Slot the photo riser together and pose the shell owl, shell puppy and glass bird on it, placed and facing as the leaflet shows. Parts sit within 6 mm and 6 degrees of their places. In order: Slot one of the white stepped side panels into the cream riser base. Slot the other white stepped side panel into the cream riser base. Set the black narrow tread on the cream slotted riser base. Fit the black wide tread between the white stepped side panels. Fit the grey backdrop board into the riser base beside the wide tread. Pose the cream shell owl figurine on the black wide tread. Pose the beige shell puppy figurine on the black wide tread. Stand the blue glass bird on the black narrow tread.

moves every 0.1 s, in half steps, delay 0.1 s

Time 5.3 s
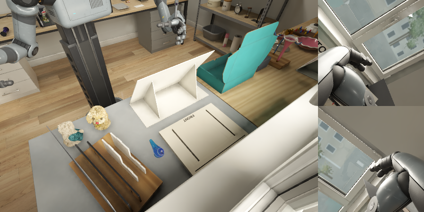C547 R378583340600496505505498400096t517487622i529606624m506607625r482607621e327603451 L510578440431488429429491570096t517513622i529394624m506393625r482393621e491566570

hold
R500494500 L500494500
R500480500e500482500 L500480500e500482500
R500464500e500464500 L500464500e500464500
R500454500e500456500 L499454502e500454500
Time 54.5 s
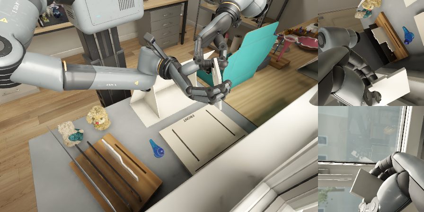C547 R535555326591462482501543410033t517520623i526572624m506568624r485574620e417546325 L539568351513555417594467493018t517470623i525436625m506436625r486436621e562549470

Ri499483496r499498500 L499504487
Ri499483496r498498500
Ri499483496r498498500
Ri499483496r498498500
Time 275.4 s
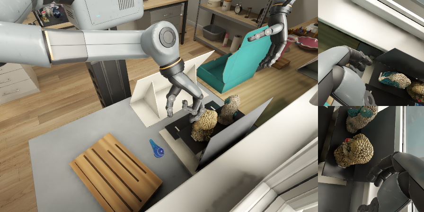C547 R512599328480591463597523503048t517515624i527580624m506580624r487540566e413533322 L592576390426556462433433531096t517513622i529394623m506393625r482393621e562530491

R456586481513484515500i500501500m500501500
R463586486511484514500
R466582487510484513500t500498500
R472574490508486512500
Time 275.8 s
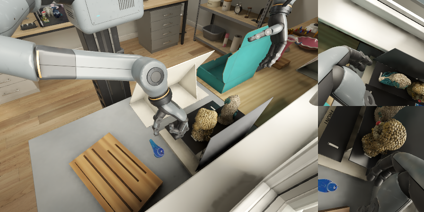C547 R503617325474592469593532518051t517513623i527581625m506581624r487540567e409538323 L592577390426556462433433531096t517513622i529394623m506393625r482393621e562530491

R475568493506490511500
R478558495505492509500e510512502
R484550497506492507500
R495538502
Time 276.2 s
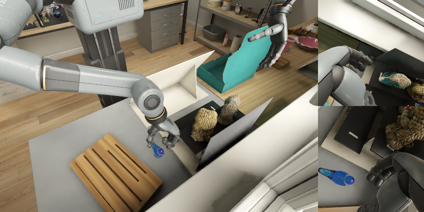C547 R499630324470591471589538526051t517513623i527581624m506581624r487540567e411541324 L592577390426556462433433531096t517513622i529394623m506393625r482393621e562530491

R500530509501498503500
R501516507
hold
hold
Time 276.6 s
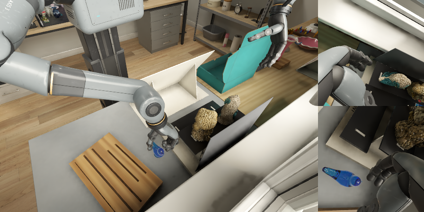C547 R499635325469591472588539527051t517513623i527581624m506581624r487540567e412543324 L592577390426556462433433531096t517513622i529394623m506393625r482393621e562530491

R507514505500498500500
R512530507
R511540509500498500500
R509540510
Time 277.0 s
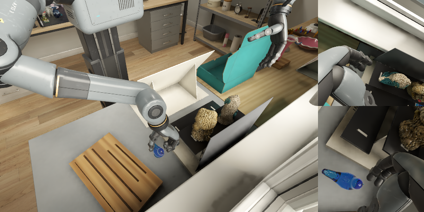C547 R500639326469591471588539528051t517513623i527581624m506581624r487540567e414545325 L592576390426556462433433531096t517513622i529394623m506393625r482393621e562530491

R505542513
R500542515
R496538514
R494534513
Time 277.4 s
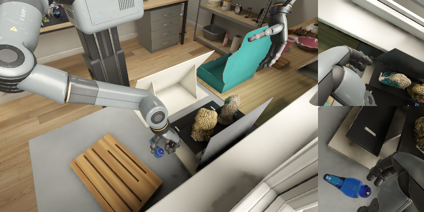C547 R501649329469591471588539528051t517513623i527581624m506581624r487540567e417553328 L592577390426556462433433531096t517513622i529394623m506393625r482393621e562530491

R495528511
R495522507
R497512503
hold
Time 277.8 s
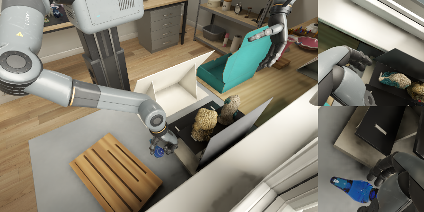C547 R500654331469591471588539528051t517513623i527581624m506581624r487540567e418556329 L592577390426556462433433531096t517513622i529394623m506393625r482393621e562530491

R502500501
hold
Rt500503500i500497500m500497500
Rt500505500i500495500m500495500
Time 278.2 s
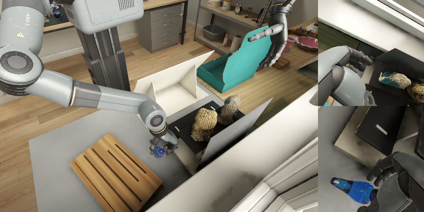C547 R500654331469591471588539528050t517513623i527580624m506580624r487540567e418556329 L592577390426556462433433531096t517513622i529394623m506393625r482393621e562530491

Rt500505500
Rt500504500i500495500m500495500
Rt500504500i500495500m500495500
Rt500504500i500495500m500495500
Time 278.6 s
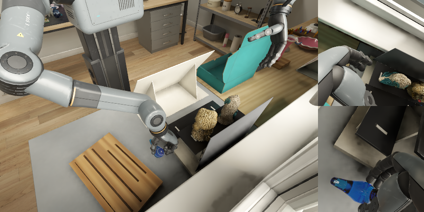C547 R500654331469591471588539528040t517518623i526575625m506574624r487540567e418556329 L592577390426556462433433531096t517513622i529394623m506393625r482393621e562530491

Rt500504500i500496500m500495500
Rt500504500i500501500m500495500
Rt500504500m500495500
Rt500499500m500495500
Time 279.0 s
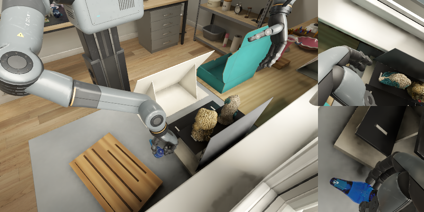C547 R500654331469591471588539528032t517522624i526573625m506568625r487540567e418556329 L592577390426556462433433531096t517513622i529394623m506393625r482393621e562530491

Rt500503500i500497500m500499500
Rt501509498i500494499m500497498r500500498
Rt501516496i499492498m500495497r500500497
Rt501516496m500494497
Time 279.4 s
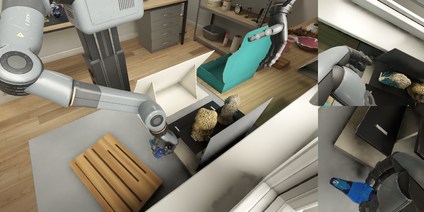C547 R500654331469591471588539528030t517523623i526571624m506567624r487540566e418556329 L592577390426556462433433531096t517513622i529394623m506393625r482393621e562530491

R500496500i499492499m500493498r500500497
R502484495t501510499i500494500m500495499r500500497
R506472492t501509498
R505462489t501508498m500494498r500500497
